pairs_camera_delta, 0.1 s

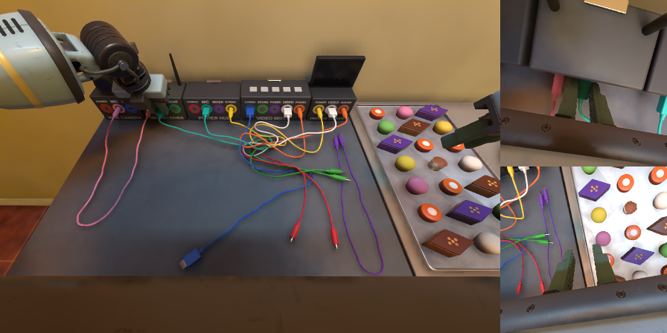R 346 -42 330, -1 25 97, 100 0 1, 27. L -253 -159 569, 0 25 97, 100 1 -1, 17. Base. Head 0 55. Camera 431, 0 -57 -82

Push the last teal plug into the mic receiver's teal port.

R: position x=+0 y=-2 z=+3 rotation rx=-0.2 ry=+0.0 rz=+0.0 | L: position x=-1 y=-10 z=+6 rotation rx=+1.9 ry=-0.1 rz=-0.3 grip=-17 | base forward=+0 left=+0 turn_left=+0.0 | head pan=+0.0 tilt=-0.1
